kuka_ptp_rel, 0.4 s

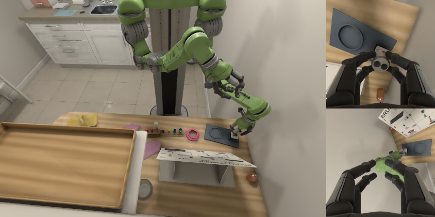R joints -36 17 85 38 61 -118 -149, 510 223 1266, 31 66 -68, -43 -54 -72, 20, tips 18 -18 146, 18 18 147, -18 18 146, -18 -18 146. L joints 24 1 55 53 53 -139 -57, 504 385 895, -1 0 -100, -7 100 0, 19, tips 19 17 145, 18 -18 145, -18 -18 145, -18 17 145. Torso joints 737. Base. Camera 895 -57 1706, -59 -1 -81, 3 100 -3

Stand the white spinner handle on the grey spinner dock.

R: GRIP(19.7)
L: PTP_REL {A1 -0.47, A2 0.43, A3 -1.97, A4 0.50, A5 -1.89, A6 1.83, A7 -2.00}
L: GRIP(3.9)
